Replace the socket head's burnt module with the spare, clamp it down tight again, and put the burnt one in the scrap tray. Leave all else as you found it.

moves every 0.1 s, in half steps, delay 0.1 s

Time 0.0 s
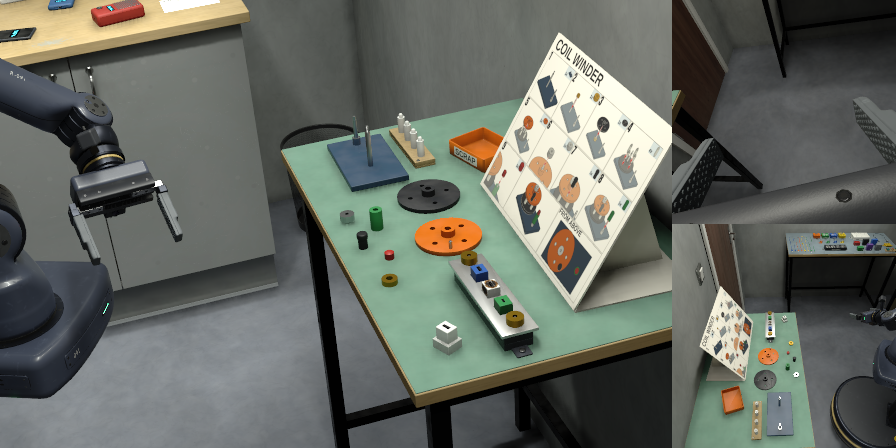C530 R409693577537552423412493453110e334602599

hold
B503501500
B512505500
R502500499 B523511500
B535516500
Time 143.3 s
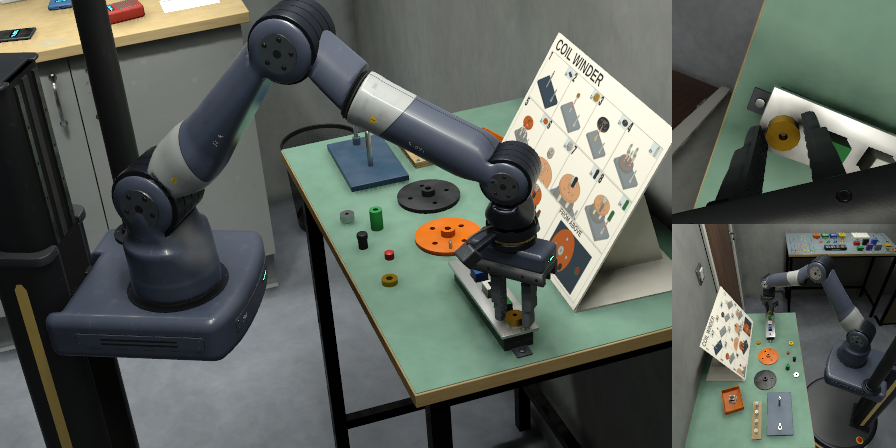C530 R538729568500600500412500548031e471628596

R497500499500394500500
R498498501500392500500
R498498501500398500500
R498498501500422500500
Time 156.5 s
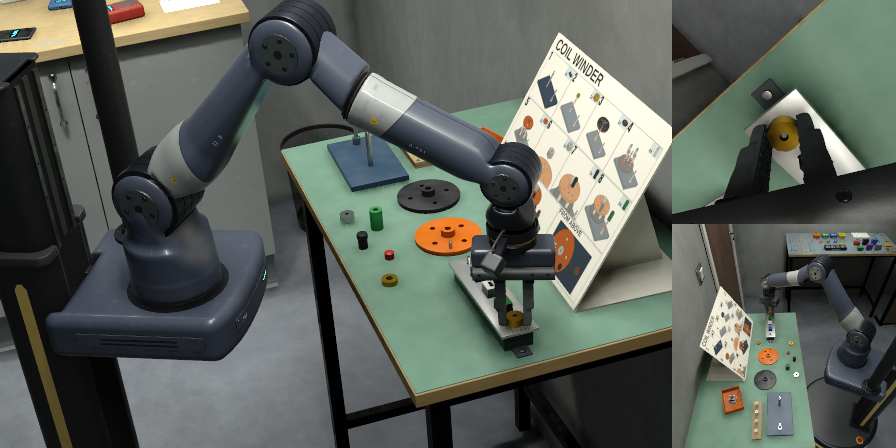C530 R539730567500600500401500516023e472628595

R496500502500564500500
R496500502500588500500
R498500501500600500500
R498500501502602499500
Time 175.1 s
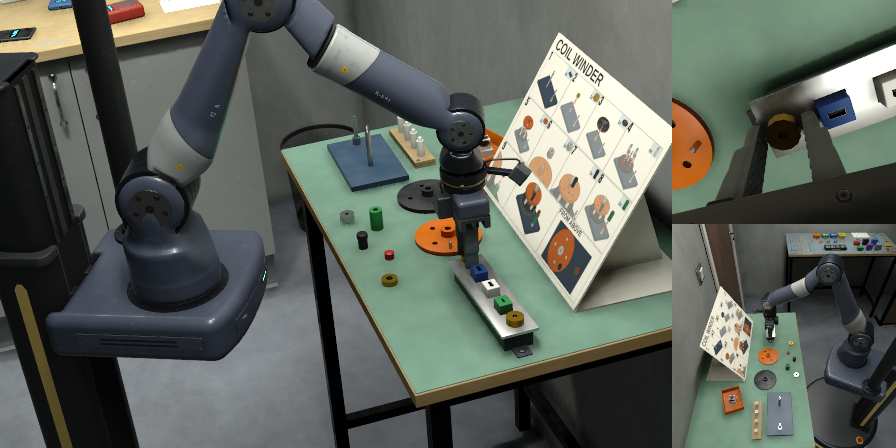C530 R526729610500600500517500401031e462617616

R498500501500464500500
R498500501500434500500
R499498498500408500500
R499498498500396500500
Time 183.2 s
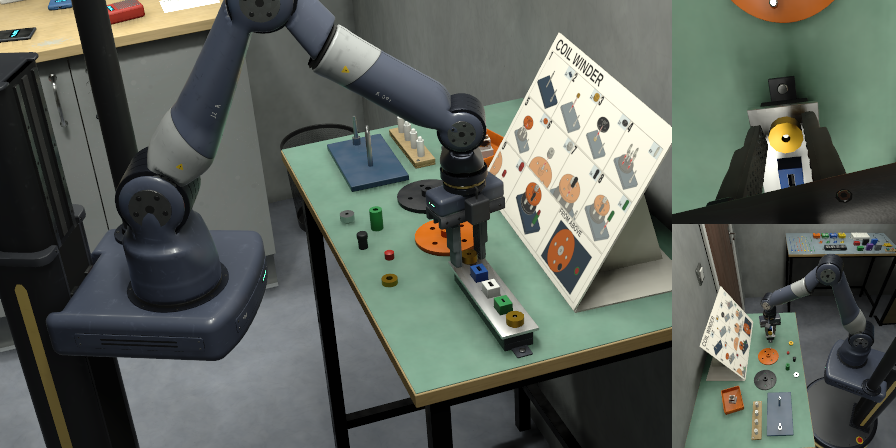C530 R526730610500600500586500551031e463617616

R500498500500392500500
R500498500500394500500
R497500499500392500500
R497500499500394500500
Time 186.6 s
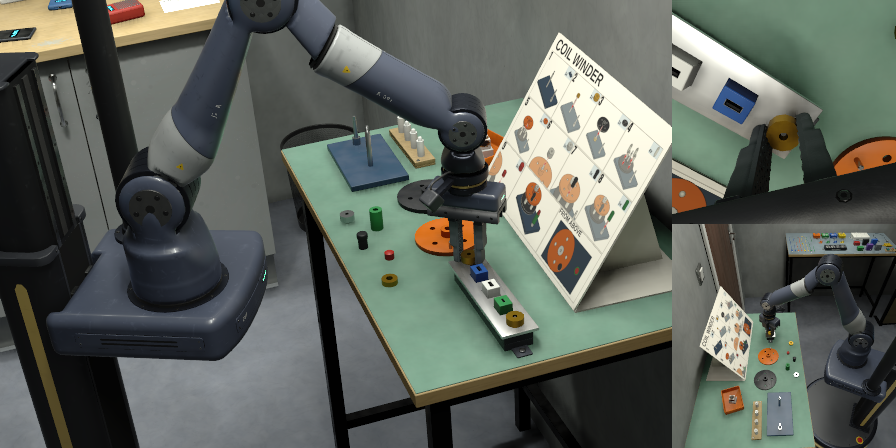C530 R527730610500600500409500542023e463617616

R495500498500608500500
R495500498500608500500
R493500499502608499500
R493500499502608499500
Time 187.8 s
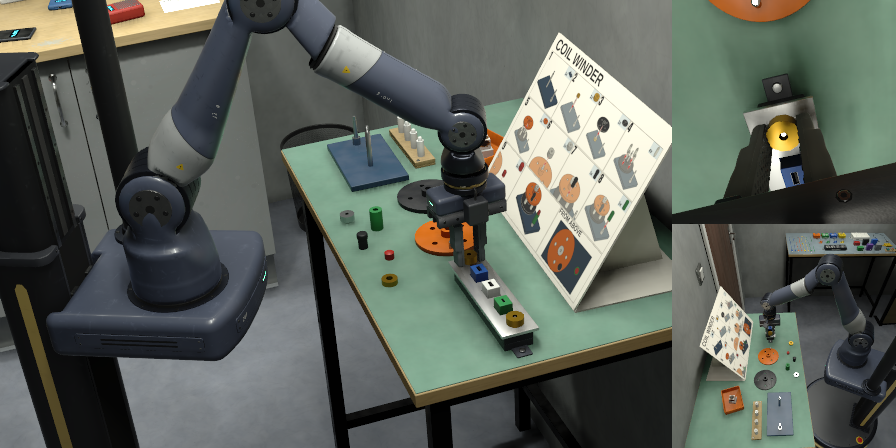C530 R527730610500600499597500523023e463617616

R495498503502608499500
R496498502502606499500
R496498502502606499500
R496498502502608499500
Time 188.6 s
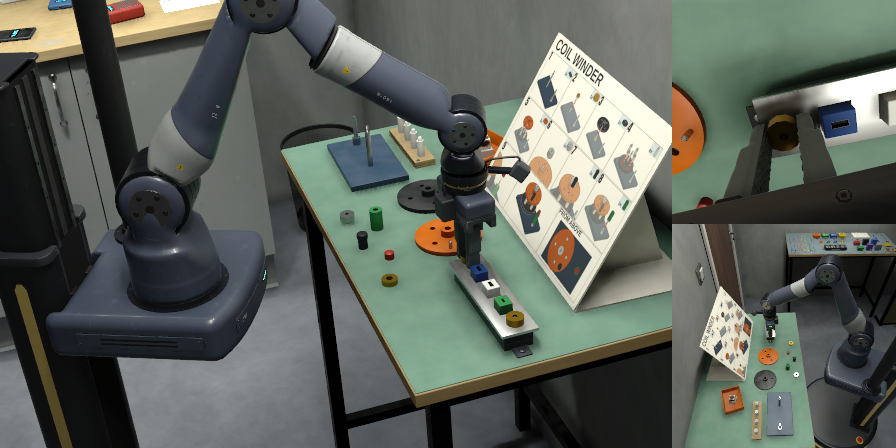C530 R526730610500600500528500404023e463617616

R498498501500508500500
R497498499500486500500
R497498499500466500500
R499500498500434500500
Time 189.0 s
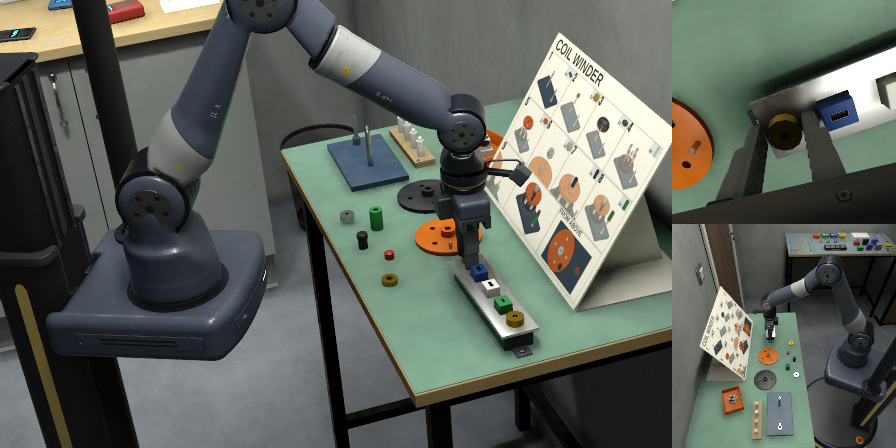C530 R526730610499600500517500402031e463617616

R500500500500408500500
R499498498500396500500
R497498499500392500500
R497498499500392500500
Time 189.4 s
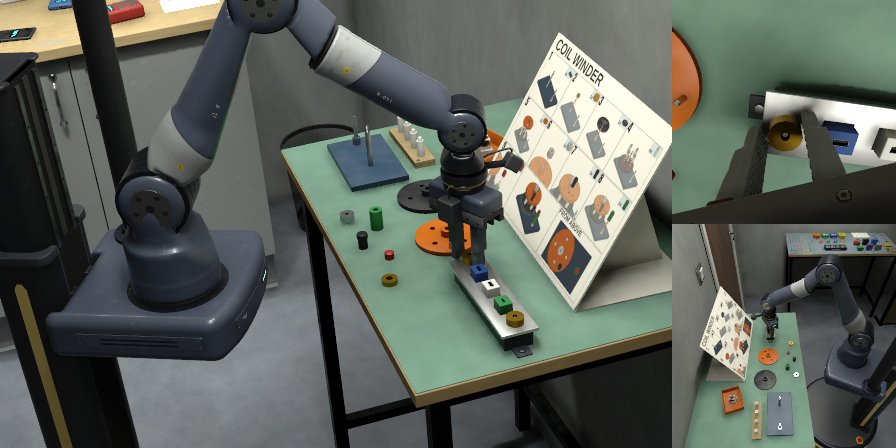C530 R526730610499600500573500431031e463617616

R498498501500392500500
R500498500500392500500
R499500498500394500500
R497500499500394500500
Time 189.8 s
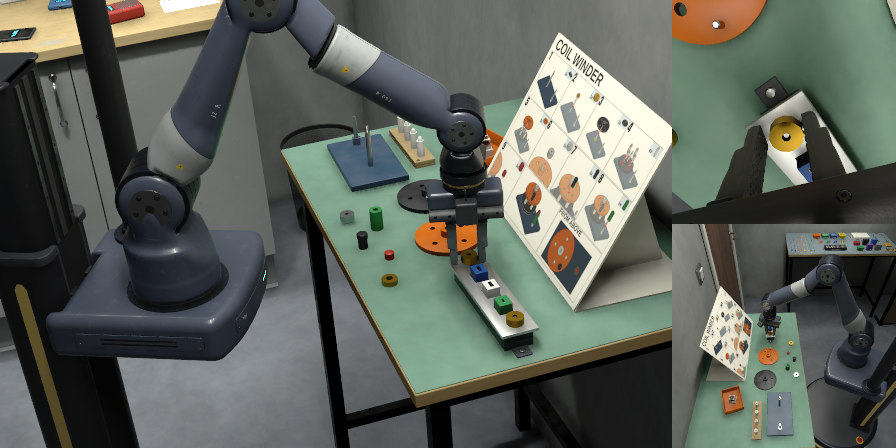C530 R526730610500600500600500505031e463617616

R497500499500394500500
R497498499500392500500
R499498498500394500500
R500498500500392500500
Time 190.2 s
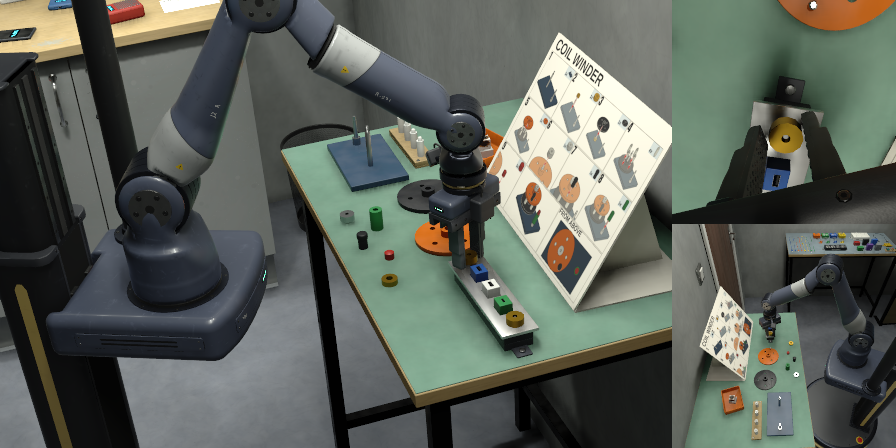C530 R526730610500600500566500575031e463617616

R498500501498392501500
R497500499498392501500
R497498499500392500500
R499498498500394500500
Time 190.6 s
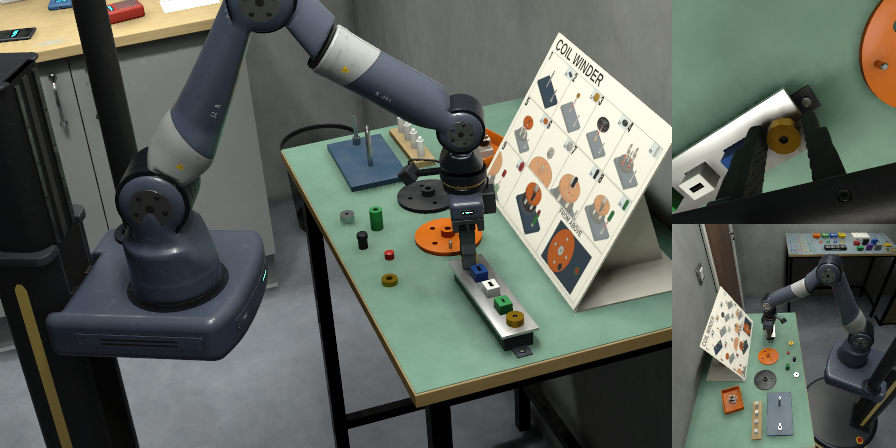C530 R526730610500600500492500600031e463617616

R499498498500394500500
R498500501498392501500
R498500501498392501500
R497498499500394500500
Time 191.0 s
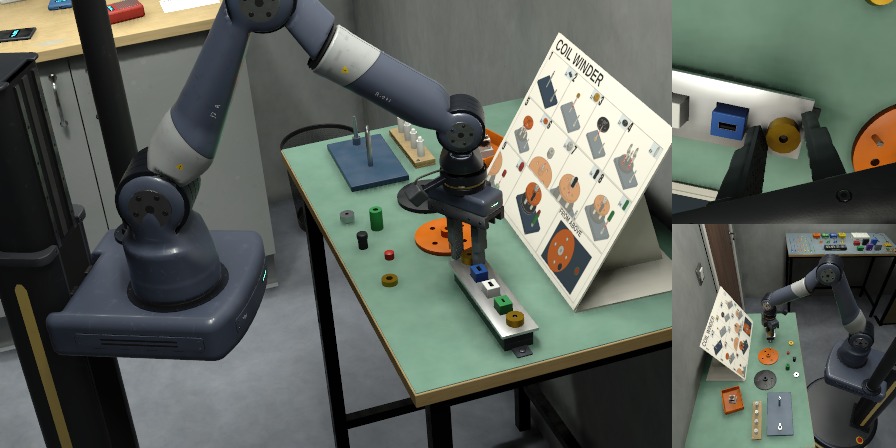C530 R526730610500600500429500571031e463617616

R499498498500398500500
R499498498500422500500
R498500501500448500469
R497498499500472500500
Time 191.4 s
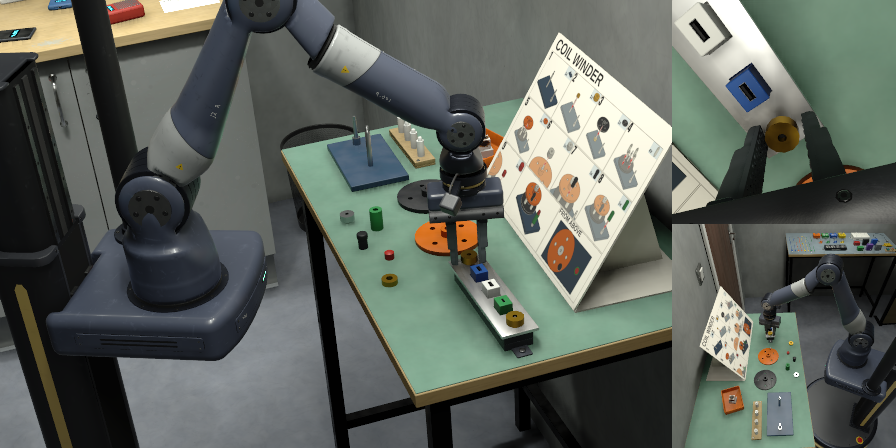C530 R526730610500600500400500498031e463617616

R497498499500490500500
R496498500500498500500
hold
hold
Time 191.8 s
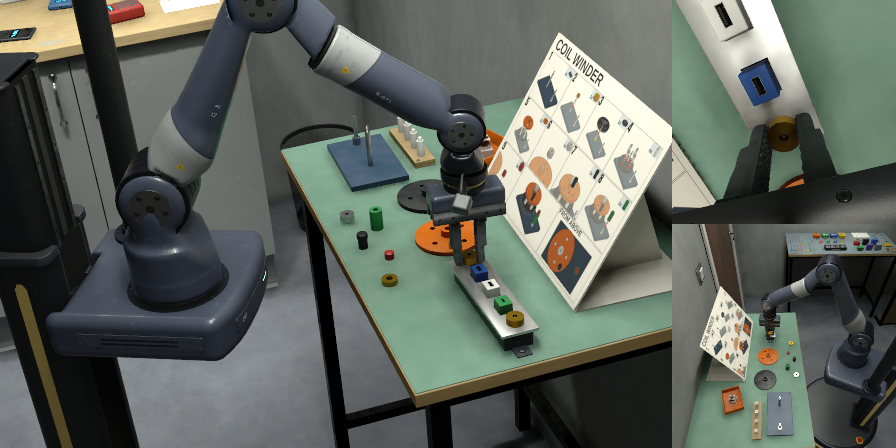C530 R527730610500600500401500485023e463617616

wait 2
R496500500500516500500
R496500500500538500500
R496500500500568500500
R496500500500594500500
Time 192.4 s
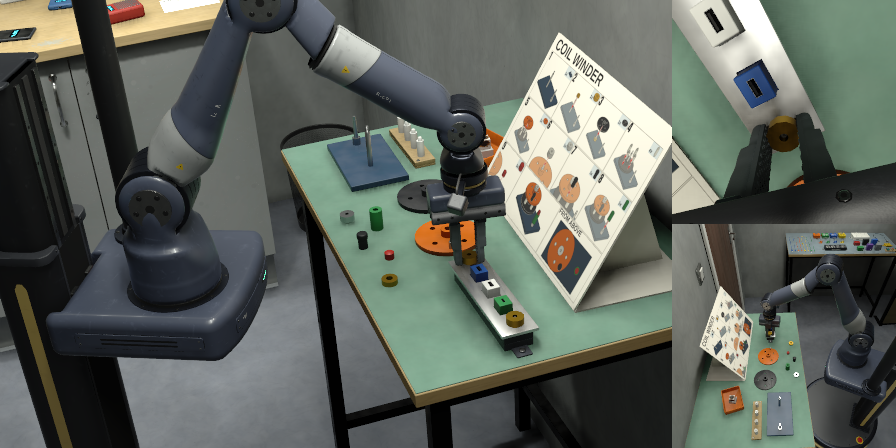C530 R527730610500600500400500492023e463617616

R496500500502606499500
R496500500502610499500
R496500500502610499500
R496500500500612500500
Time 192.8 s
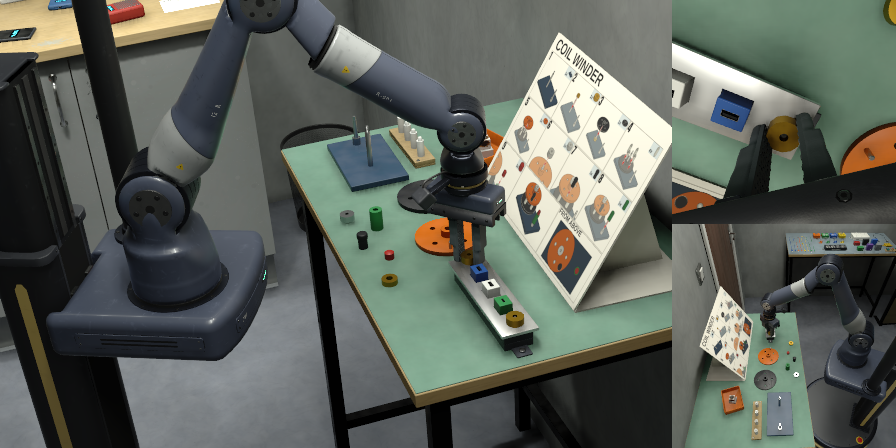C530 R527730610500600500423500564023e463617616

R496500500500612500500
R496500500502610499500
R496500500502610499500
R496500500500610500500
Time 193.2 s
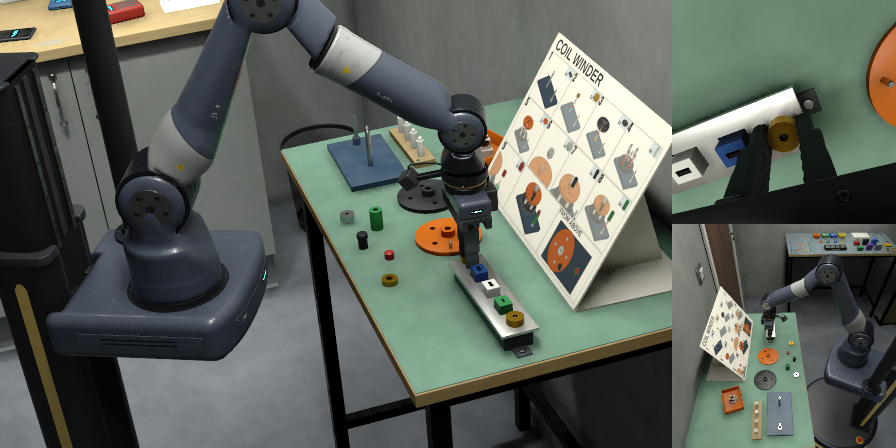C530 R527730610500600500493500600023e463617616

R496500500500610500500
R496500500502610499500
R496500500502612499500
R496500500502610499500
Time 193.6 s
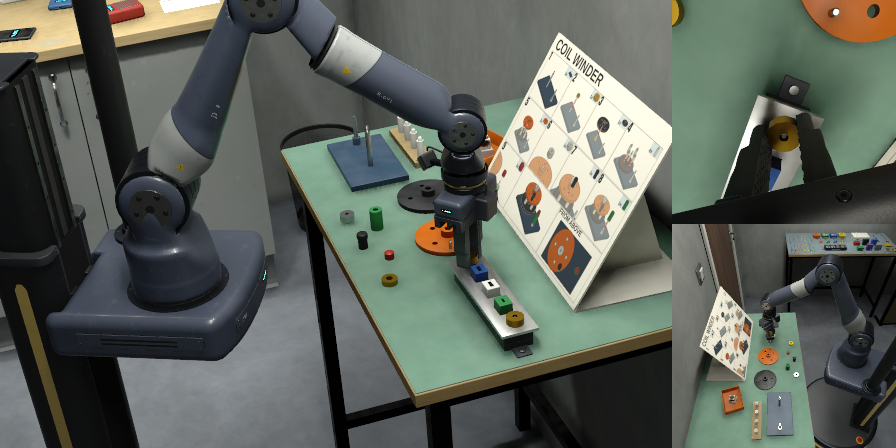C530 R527730610500600500559500581023e463617616

R496500500502608499500
R496500500502610499500
R496500500502610499500
R496500500502610499500
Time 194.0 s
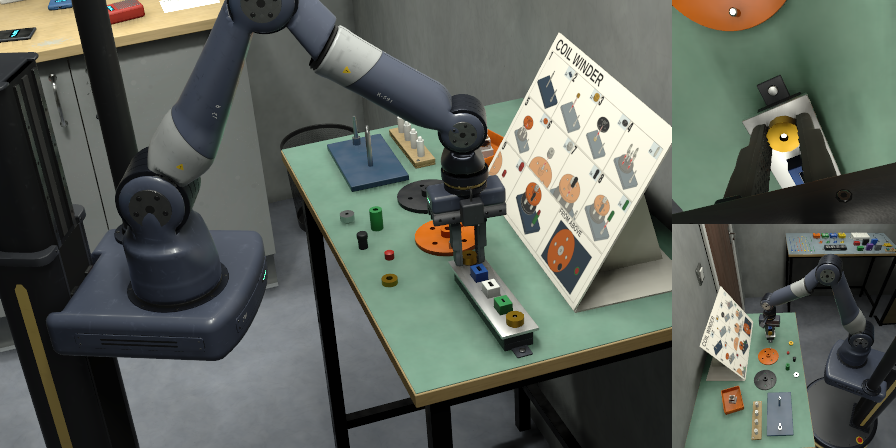C530 R527730610500600500600500504023e463617616

R496500500502610499500
R496500500500610500500
R496498500500612500500
R496498500500606500500
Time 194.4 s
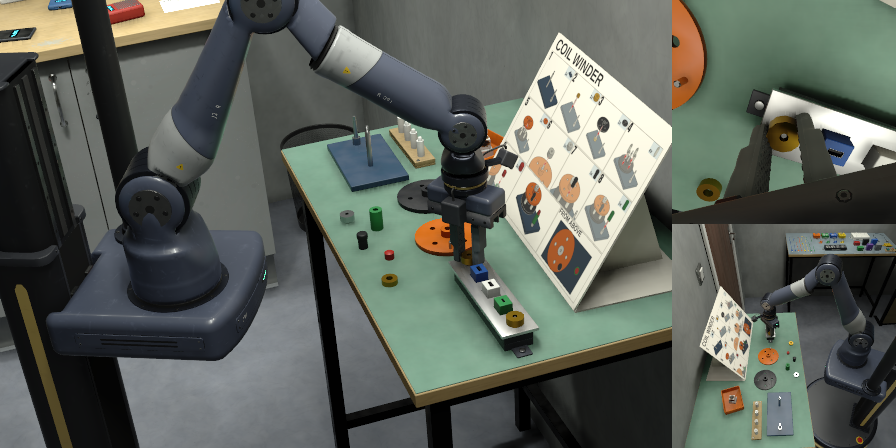C530 R527730610500600500572500431023e463617615

R496498500500582500500
R496498500500554500510
R496498500500530500508
hold
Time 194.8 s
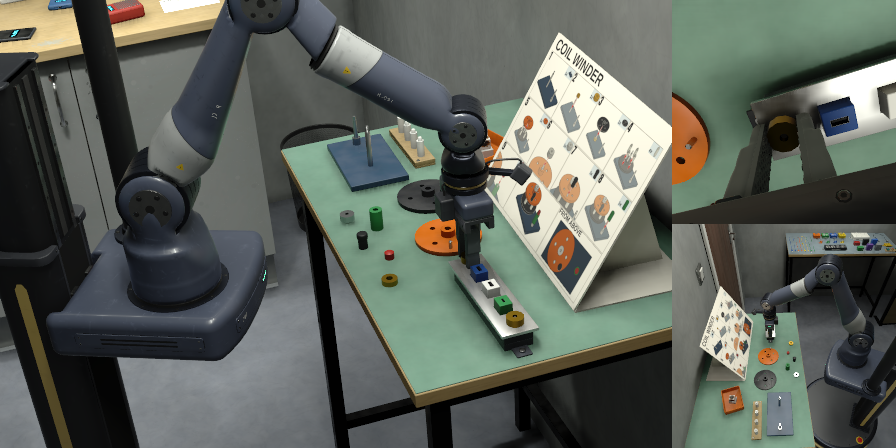C530 R527730610499600500524500403023e463617615

R497498499499488498500
R499500498500466500500
R500500500500434500500
R500500500500408500500
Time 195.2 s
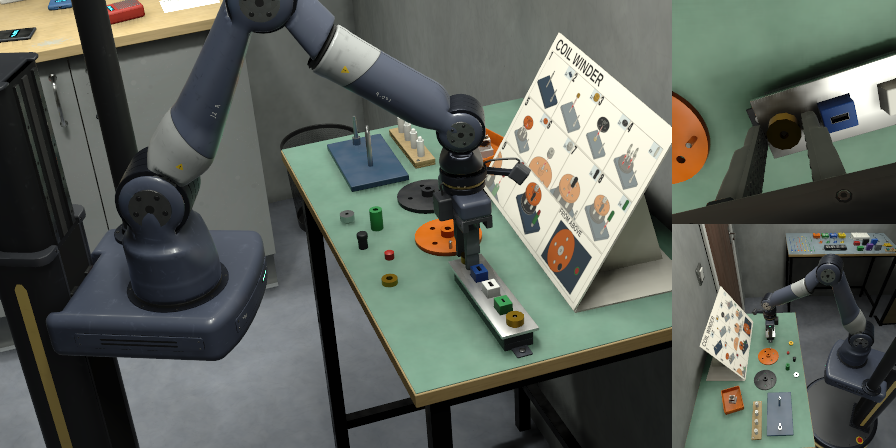C530 R526730610500600500528500404031e463617616

R497498499500396500500
R497498499500394500500
R497498499500394500500
R497498499500394500500
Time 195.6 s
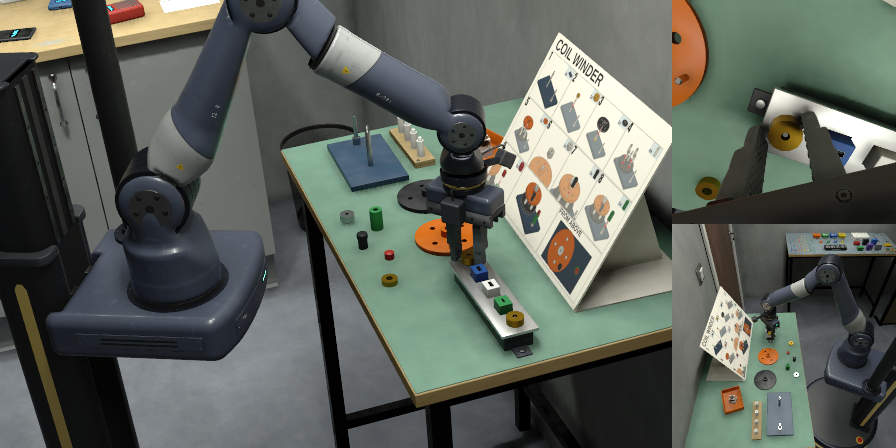C530 R526730610500600500585500448031e463617616

R499498498500394500500
R499500498500392500500
R498500501500394500500
R498500501500394500500
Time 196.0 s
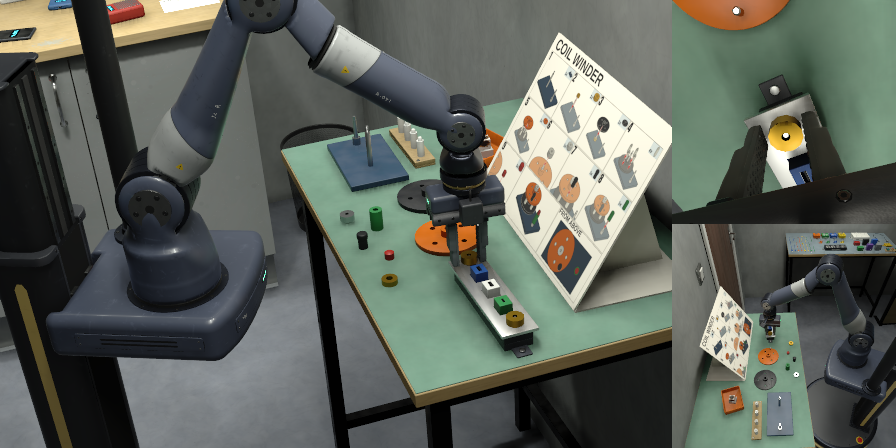C530 R526730610500600500599500515031e463617616

R497498499500392500500
R499498498498392501500
R499498498498394501500
R498500501500394500500
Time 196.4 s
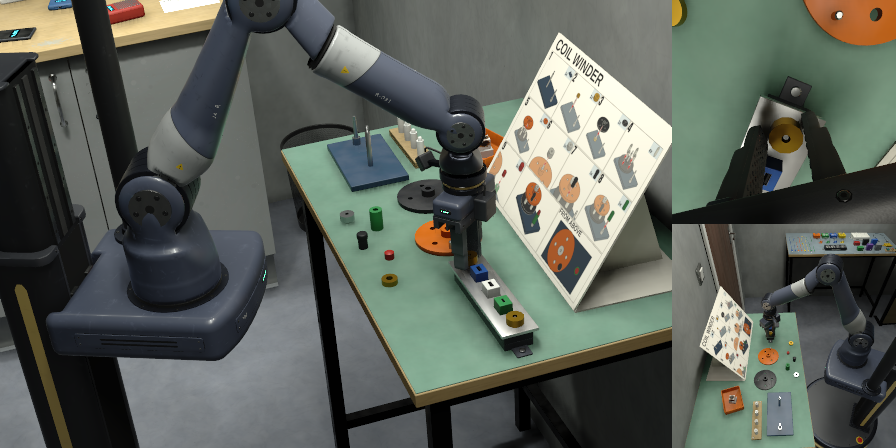C530 R526730610500600500549500587031e463617616

R497500499500392500500
R497498499500392500500
R499498498500394500500
R499498498500392500500
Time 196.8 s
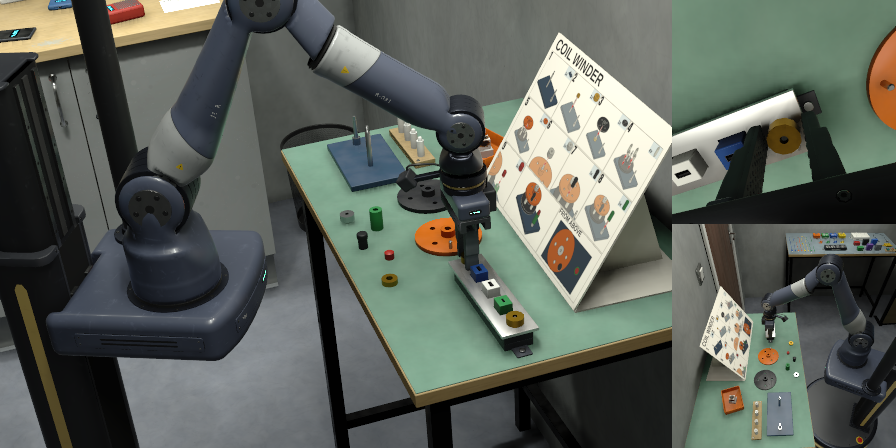C530 R526730610500600500482500598031e463617616

R498500501498392501500
R498500501498394501500
R497498499500394500500
R499498498500396500500
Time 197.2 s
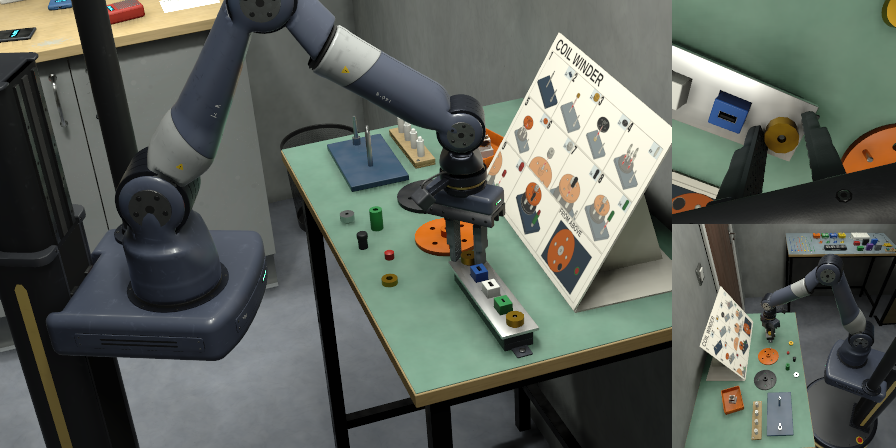C530 R526730610500600500417500556031e463617616

R499498498500422500500
R498500501500450500469
R497498499500474500500
R497498499500488500500
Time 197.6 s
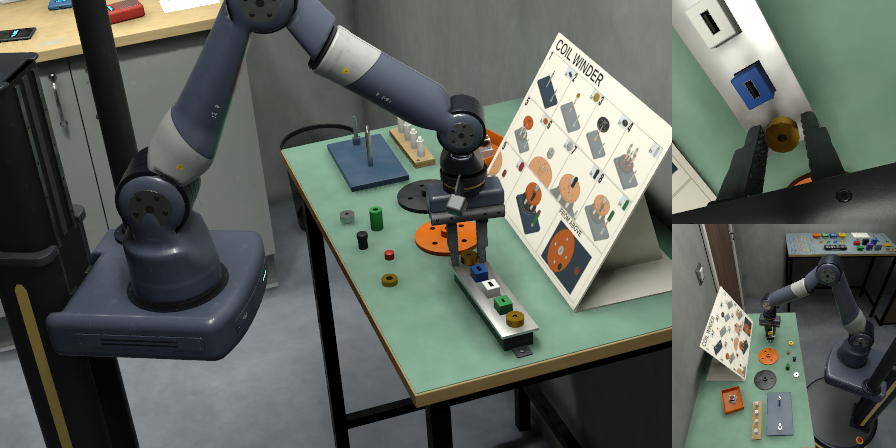C530 R527730610500600500401500490026e463617616

hold
hold
R496500500500518500500
R496500500500538500500
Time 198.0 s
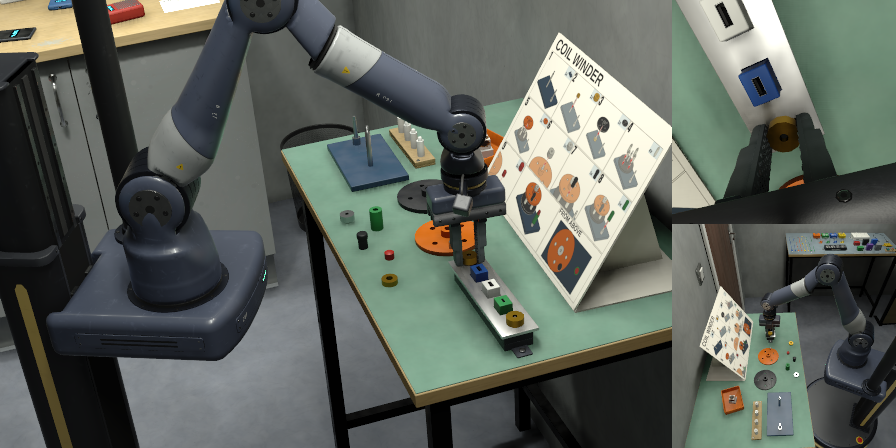C530 R527730610500600500401500484023e463617616

R496500500500564500500
R496500500500588500500
R496500500500600500500
R496500500500604500500
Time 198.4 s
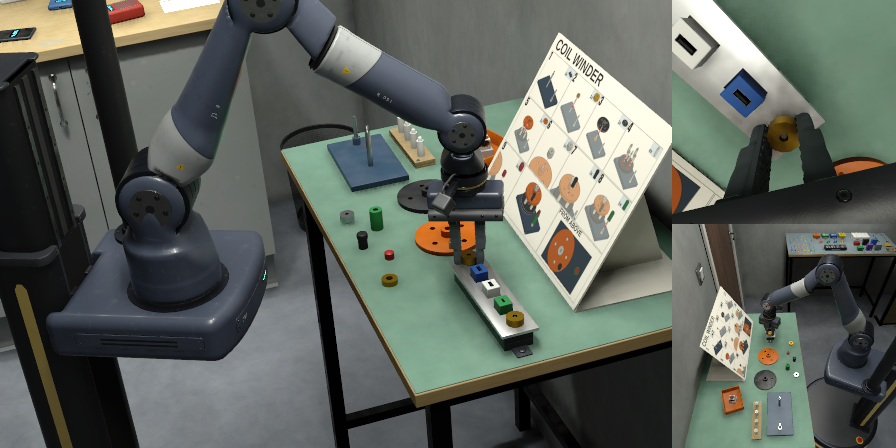C530 R527730610500600500404500527023e463617616

R496500500502602499500
R496500500502604499500
R496500500500602500500
R496500500500602500500
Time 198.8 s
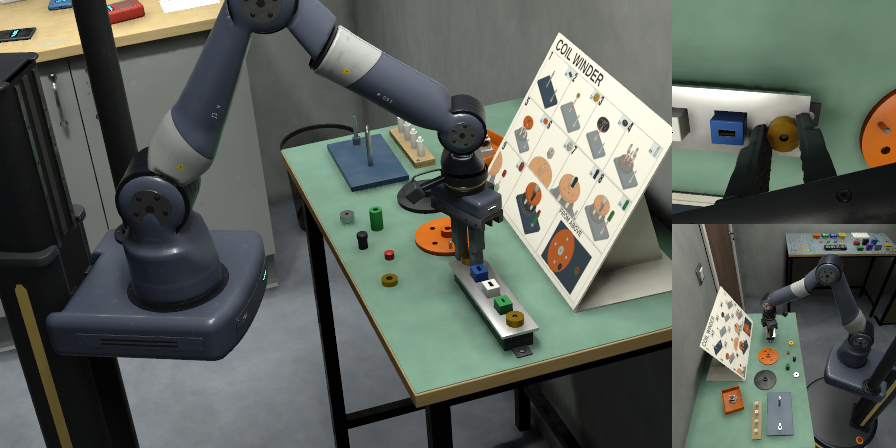C530 R527730610500600500448500586023e463617616

R496500500500604500500
R496500500500604500500
R496500500500604500500
R496500500500602500500
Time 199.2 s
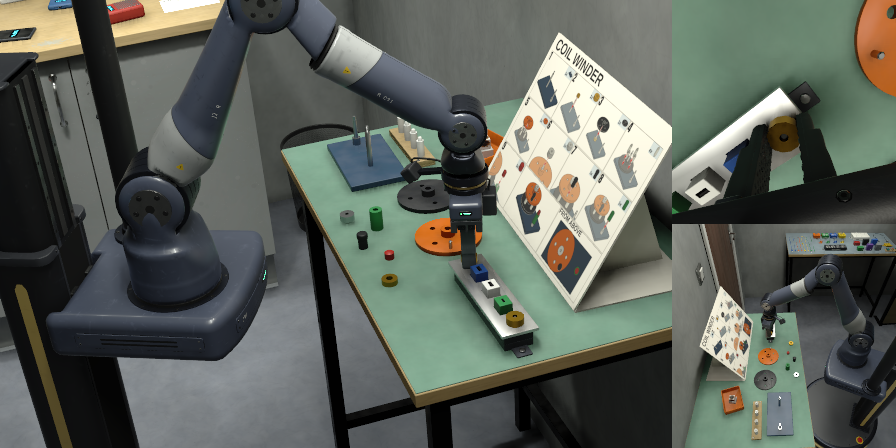C530 R527730610500600500520500598023e463617616

R496498500500602500500
R496498500500604500500
R496498500499602498500
R496498500499598498500
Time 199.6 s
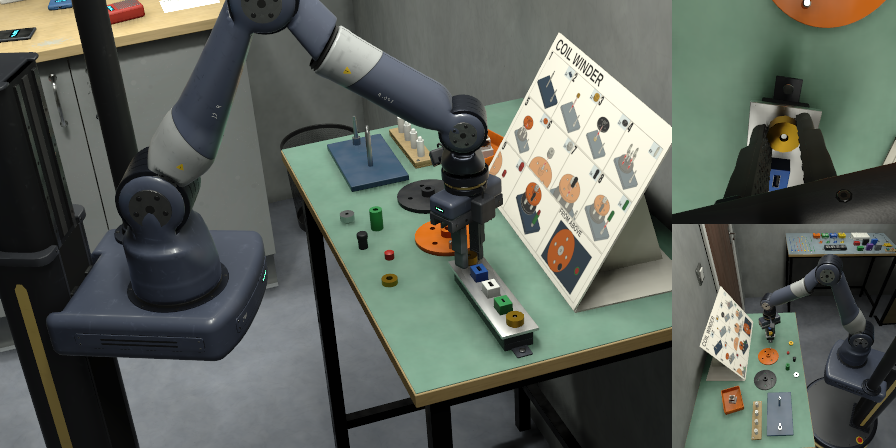C530 R527730610499600500582501558023e463617616

R496498500500576500500
R496498500502554499500
R496498500502542499500
R496498500500536500500
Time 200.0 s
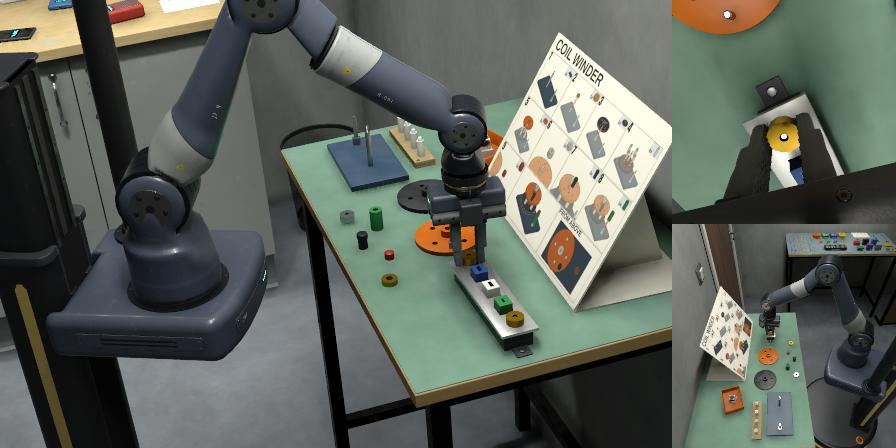C530 R527730610500600500600500509023e463617616

R496498500500534500500
R496498500500534500500
R496498500500534500500
R496498500500536500500
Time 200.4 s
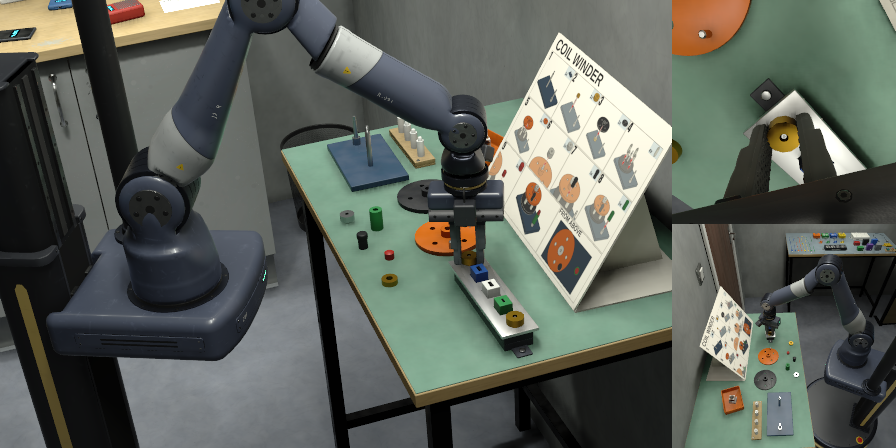C530 R527730610500600500598500481023e463617616

R496498500500536500500
R496498500500534500500
R496498500500534500500
R496498500500534500500
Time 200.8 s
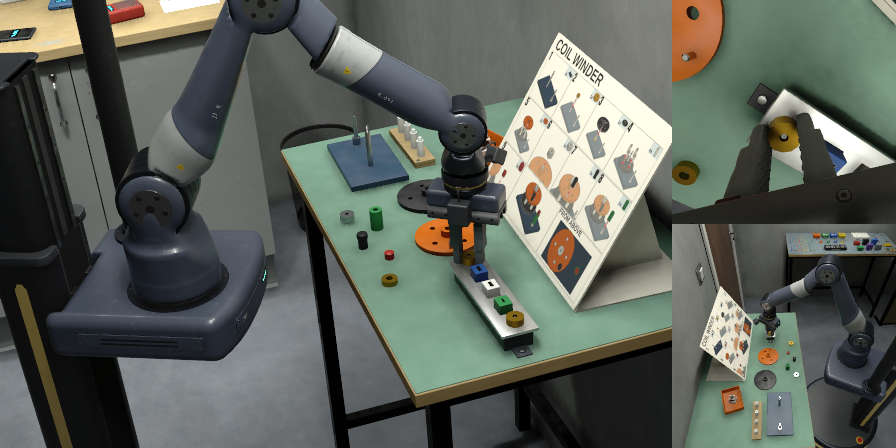C530 R527730610499600500592500460023e463617616

R496498500500528500500
R496498500500520500500
R497498499500496500500
hold
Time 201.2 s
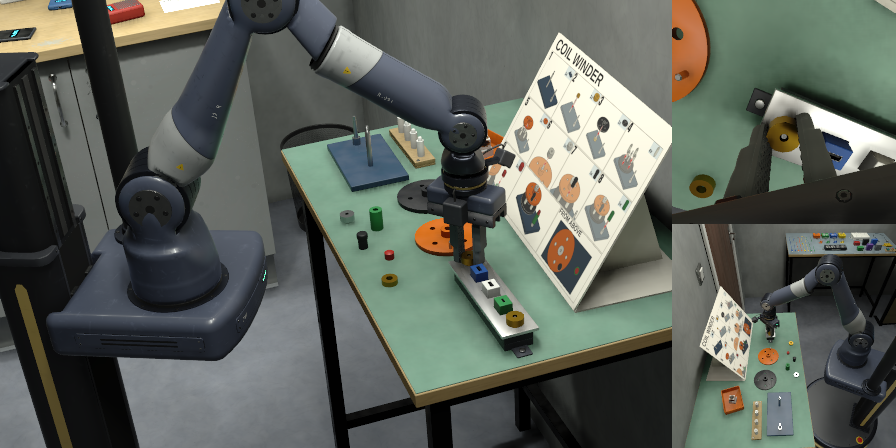C530 R527730610500600500582500443023e463617616

hold
hold
hold
R497498499500500500517
hold
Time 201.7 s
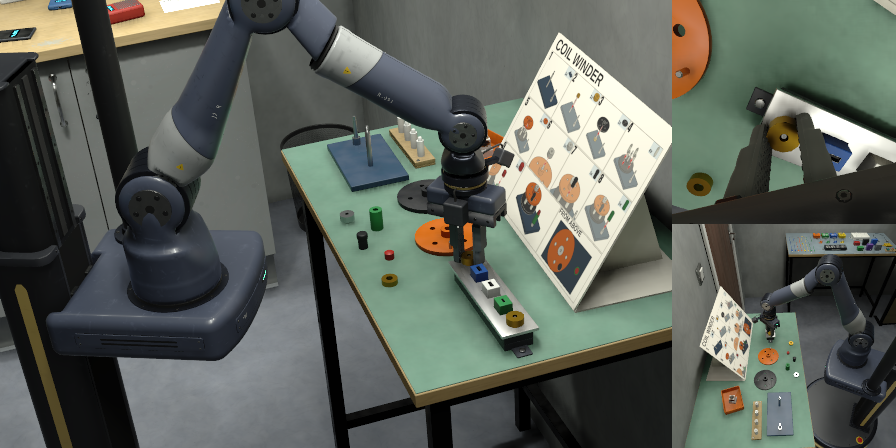C530 R527730610499600500584500446023e463617616

hold
hold
R500496500
R500480500
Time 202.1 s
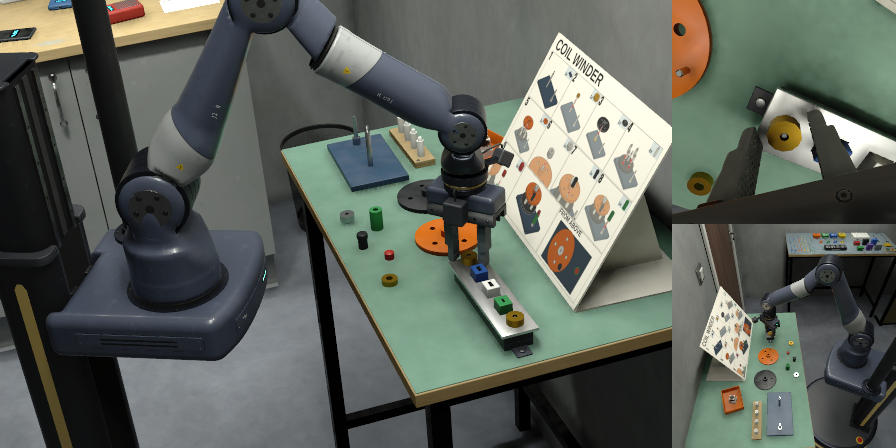C530 R527730610499600500584500446040e463617616

R497458499
R493432499500500496500
R491416500499500494500
R487418500498500487500
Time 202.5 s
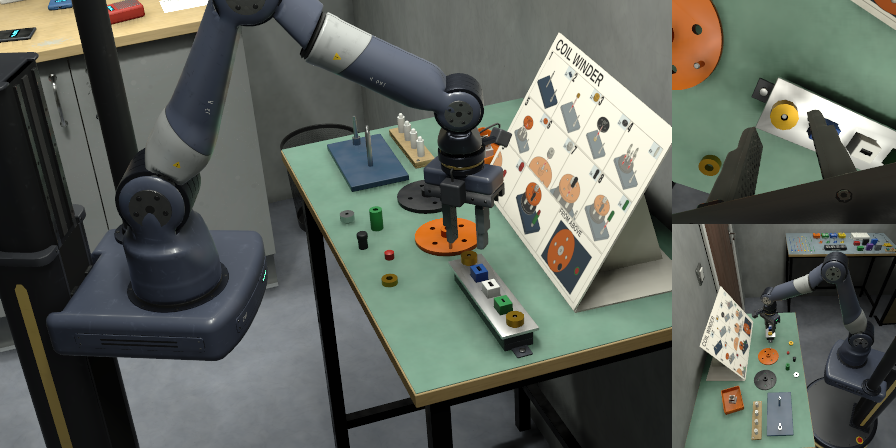C530 R526722610501600500584499446040e458614616

R481430502498500481500
R472448502499500474500
R470466501498500468500
R468482502496500464500
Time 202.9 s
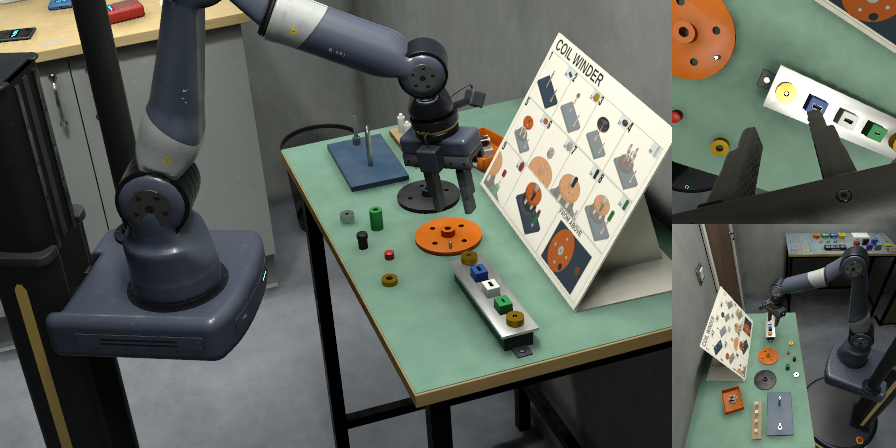C530 R523707610514599499583487446040e442606617

R468490502496500464500
R468494502498500468500
R472496502498500472500
R480498501499500479500
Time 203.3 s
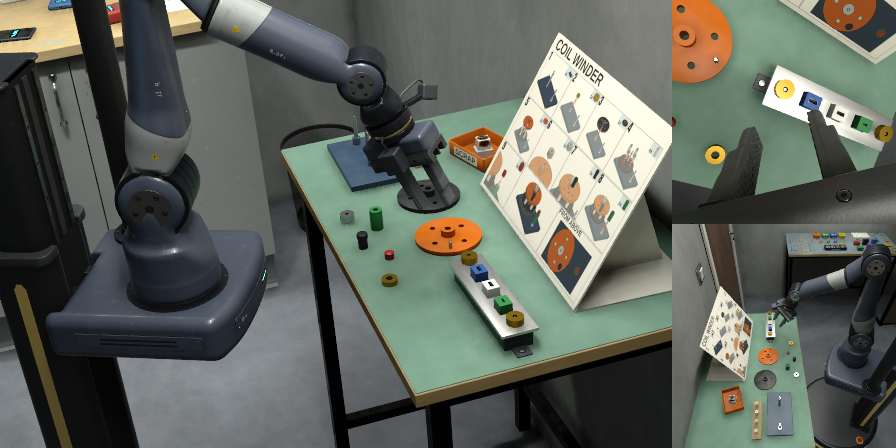C530 R516704611539592496577465447040e425602619

R487498500498500487500
R493498499499500494500
hold
hold
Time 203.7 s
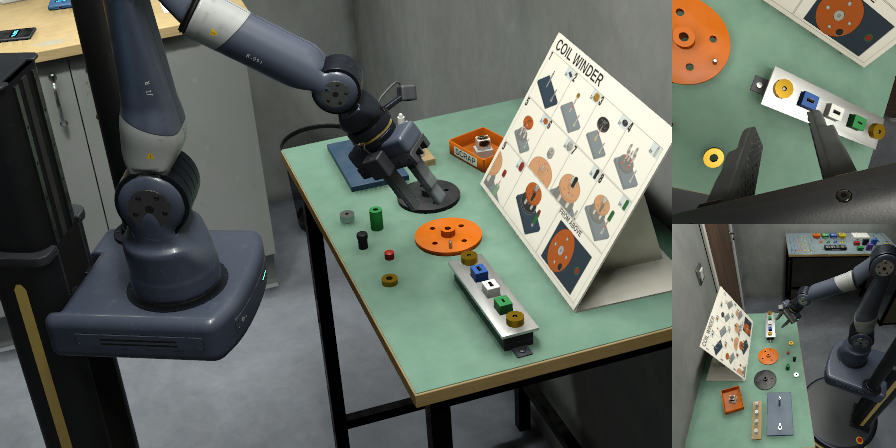C530 R513704611550587495572456447040e418601619

hold
hold
R502500499
R502502499
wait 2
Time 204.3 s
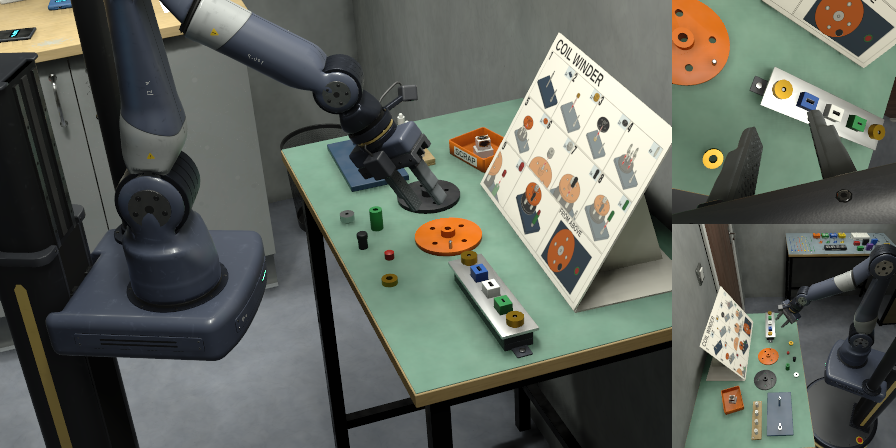C530 R513704611550587495573456447040e419601619

hold
hold
hold
hold
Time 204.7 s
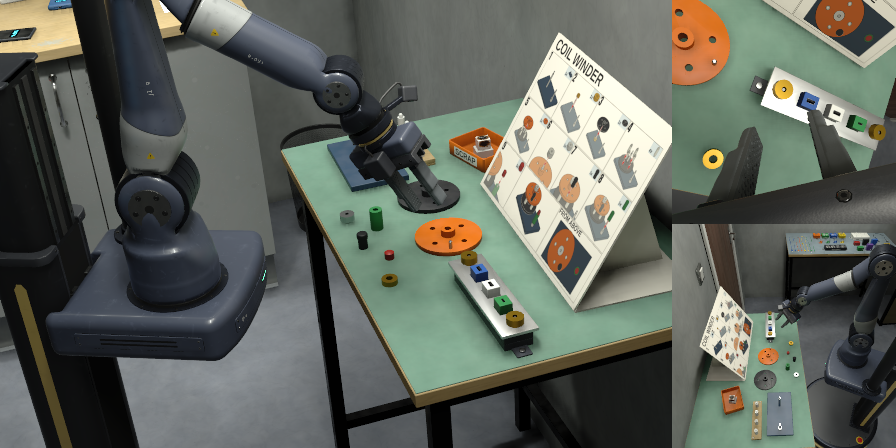C530 R513704611550587495573456447040e419601619

hold
hold
hold
hold
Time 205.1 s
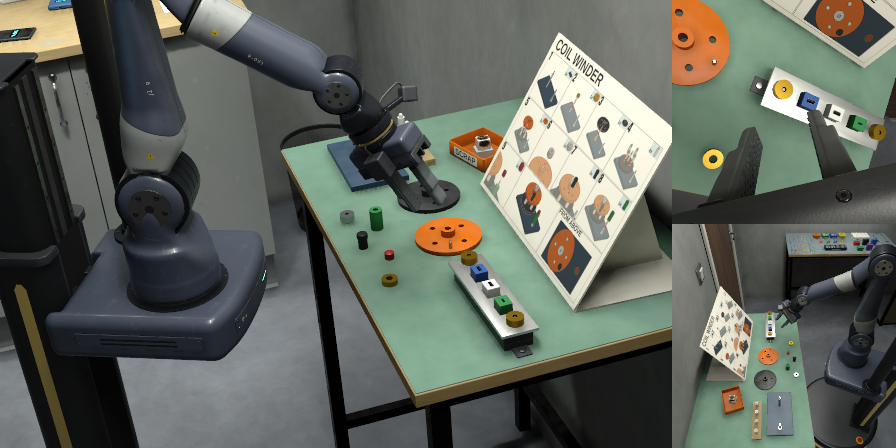C530 R513704611550587495573456447040e419601619

done
